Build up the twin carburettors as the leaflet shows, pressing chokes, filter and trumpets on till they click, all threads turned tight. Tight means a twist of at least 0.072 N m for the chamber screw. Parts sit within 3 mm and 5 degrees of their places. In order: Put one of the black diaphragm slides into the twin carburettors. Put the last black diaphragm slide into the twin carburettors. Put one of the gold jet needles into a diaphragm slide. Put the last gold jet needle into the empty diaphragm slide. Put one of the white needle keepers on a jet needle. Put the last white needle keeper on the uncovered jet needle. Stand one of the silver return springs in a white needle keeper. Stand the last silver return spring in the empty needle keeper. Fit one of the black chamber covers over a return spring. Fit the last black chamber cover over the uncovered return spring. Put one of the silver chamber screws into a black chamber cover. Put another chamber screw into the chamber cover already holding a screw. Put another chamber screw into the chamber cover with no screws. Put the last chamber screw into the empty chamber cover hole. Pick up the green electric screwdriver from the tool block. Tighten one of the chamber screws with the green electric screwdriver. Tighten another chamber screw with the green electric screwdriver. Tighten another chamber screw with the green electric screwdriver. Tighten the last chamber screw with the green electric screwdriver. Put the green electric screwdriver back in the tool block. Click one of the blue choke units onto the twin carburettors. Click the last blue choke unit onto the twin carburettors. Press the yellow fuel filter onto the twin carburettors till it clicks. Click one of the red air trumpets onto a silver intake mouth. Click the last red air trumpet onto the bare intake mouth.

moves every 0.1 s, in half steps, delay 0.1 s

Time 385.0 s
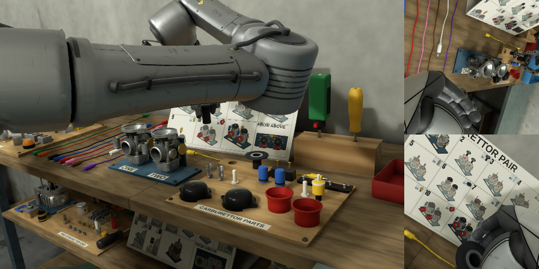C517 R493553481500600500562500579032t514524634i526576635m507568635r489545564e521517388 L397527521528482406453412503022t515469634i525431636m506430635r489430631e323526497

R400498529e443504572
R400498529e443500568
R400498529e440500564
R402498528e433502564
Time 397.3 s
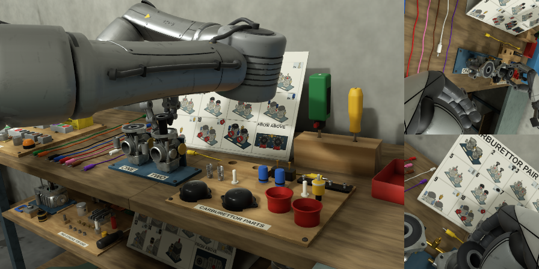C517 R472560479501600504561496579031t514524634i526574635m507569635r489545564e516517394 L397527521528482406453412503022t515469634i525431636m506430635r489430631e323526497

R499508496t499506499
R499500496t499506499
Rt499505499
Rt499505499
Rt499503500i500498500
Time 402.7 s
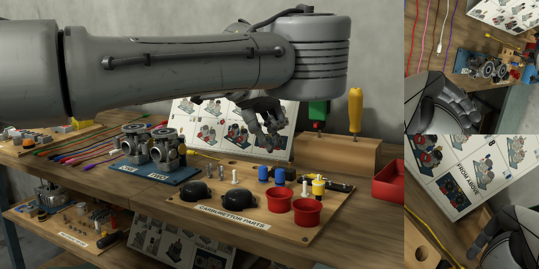C517 R537573458533591474561500579003t516535633i518562634m506547580r489544571e531513368 L397527521528482406453412503022t515469634i525431636m506430635r489430631e323526497

R505500497t500500501m500500501r500500501
Rt499502500i499499500m501500500r500500501
Rt502522491i504477490m500500497r500500497
R500502498t500499501i500502501m500500499r500500499
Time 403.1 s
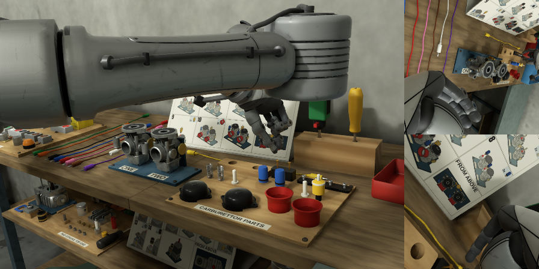C517 R538573458533591474562500579000t517542632i518555632m507547579r489544571e531513367 L397527521528482406453412503022t515469634i525431636m506430635r489430631e323526497

R500520498i498511504m500500501r500500501
R500540498i498511503m500500502r500500502
R500544498t499496501
R500534498e495530505
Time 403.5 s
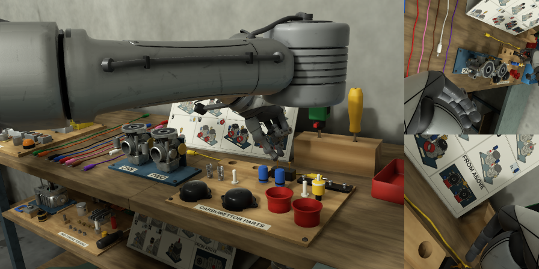C517 R538580458533591474562500579004t516536634i517565635m507547580r489543571e531516368 L397527521528482406453412503022t515469634i525431636m506430635r489430631e323526497

R499518496
hold
hold
hold
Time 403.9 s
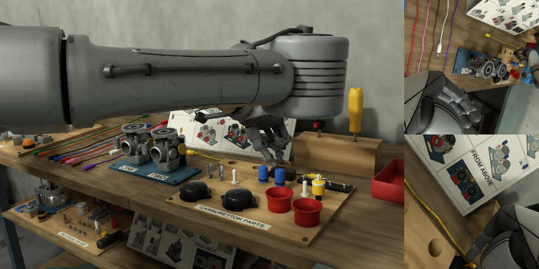C517 R537582458533591474562500579005t516535634i517565635m507547580r489544571e531518368 L397527521528482406453412503022t515469634i525431636m506430635r489430631e323526497

Rt500502500i500499500
Rt501505500i501496500
R501498498
Rt501505500i501496500
Rt501504500i500496500
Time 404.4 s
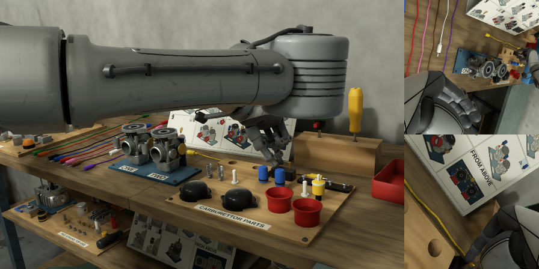C517 R538582458533591474562500579000t517540634i518562635m507547580r489544571e531518368 L397527521528482406453412503022t515469634i525431636m506430635r489430631e323526497

Rt501504500i500496500
Rt500501500i500496500
Rt500499500i501496500
Rt500505499i500497499m500500499r500500499
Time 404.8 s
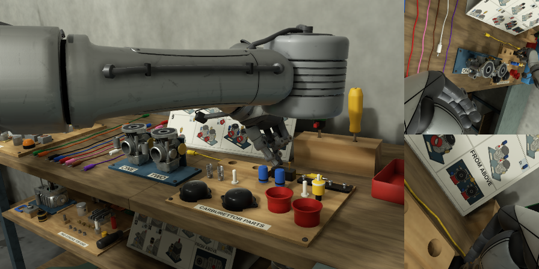C517 R538582458533591474562500579000t517541635i518558636m507547580r489544571e531518368 L397527521528482406453412503022t515469634i525431636m506430635r489430631e323526497

Rt501506498m500500497r500500497
Rt501508498i500497499m500500496
Ri501496499r500500497
Rt501505499m500500497r500501497
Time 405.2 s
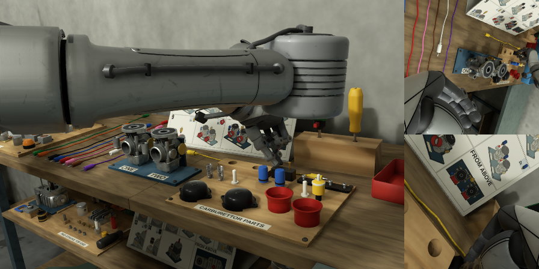C517 R538582458533591474562500579000t517543634i518558636m507547577r489544568e531518368 L397527521528482406453412503022t515469634i525431636m506430635r489430631e323526497

Ri501495498m500500497
hold
R500496498
R500484498
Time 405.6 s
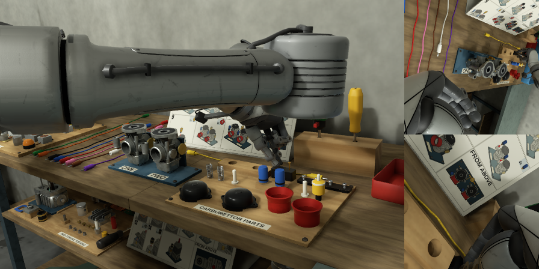C517 R538582458533591474562500579000t517542635i518558635m507547574r489545566e531518368 L397527521528482406453412503022t515469634i525431636m506430635r489430631e323526497

R500468498
R499458496
R497454497
R490442502
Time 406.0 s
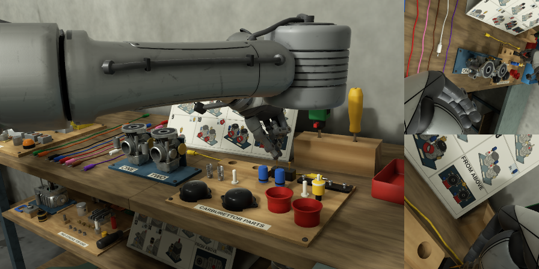C517 R537576458533591474561500579000t517543635i518558635m507547574r489545566e531515368 L397527521528482406453412503022t515469634i525431636m506430635r489430631e323526497

R475432508
R445442520
R421456532
R408466537
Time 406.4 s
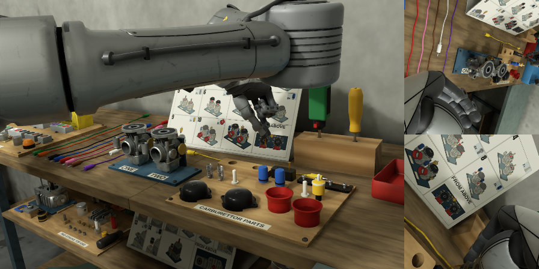C517 R527563462533591474561500579000t517543635i518558635m507547574r489545566e529508375 L397527521528482406453412503022t515469634i525431636m506430635r489430631e323526497

R408470537e464496571
R408472537e458496572
R408472535e454494571
R408474535e448476573
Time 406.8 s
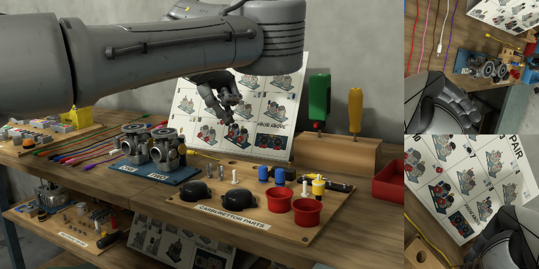C517 R507556471533591474562500579000t517543635i518558635m507547574r489545566e520506389 L397527521528482406453412503022t515469634i525431636m506430635r489430631e323526497

R408478535e443466570
R406482538e437462569
R404488538e430468569
R404492538
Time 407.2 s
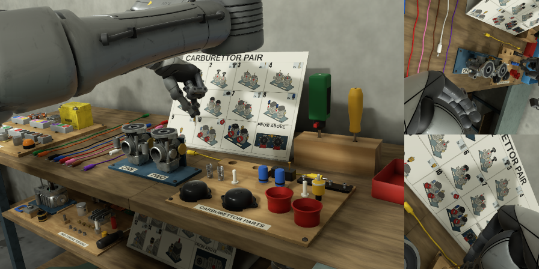C517 R487553480533591474562500579000t517543635i518558635m507547574r489545566e507498404 L397527521528482406453412503022t515469634i525431636m506430635r489430631e323526497

R406498536e425488562
R406498536e418482559
R406498536
R406498536
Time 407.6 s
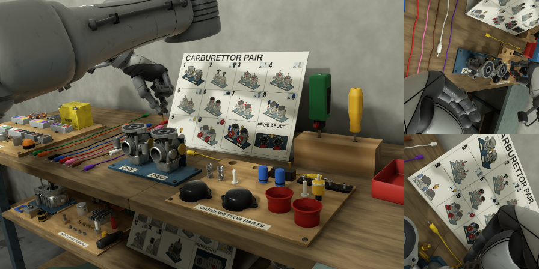C517 R466553489533591474562500579000t517543635i518558635m507547574r489545566e491494416 L397527521528482406453412503022t515469634i525431636m506430635r489430631e323526497

R412500534e410488545
R432504525e426486533
R454506515e451502520
R477506506
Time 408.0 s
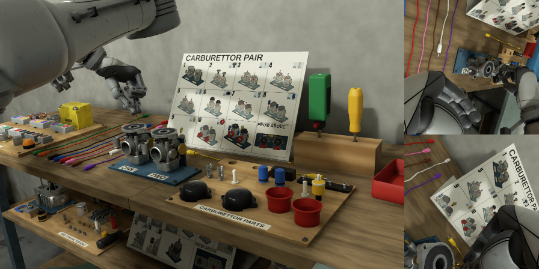C517 R451554495533590474562500579000t517543635i518558635m507547574r489545566e476492423 L397527521528482406453412503022t515469634i525431636m506430635r489430631e323526497

hold
hold
R501498498500500500500
hold
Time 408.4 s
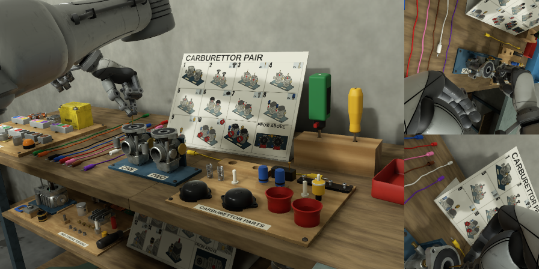C517 R450555496533591474562500579000t517543635i518558635m507547574r489545566e475493424 L397527521528482406453412503022t515469634i525431636m506430635r489430631e323526497

hold
R501498494505500495500
R500502492510500489500
R500514492508500490500
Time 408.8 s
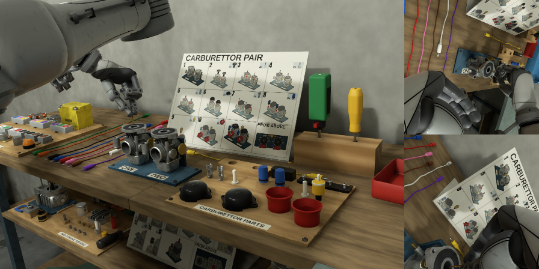C517 R450555496537590477562495579000t517543635i518558635m507547574r489545566e474492424 L397527521528482406453412503022t515469634i525431636m506430635r489430631e323526497

R499524494505500495500
R499526496
R501522498
R501512498
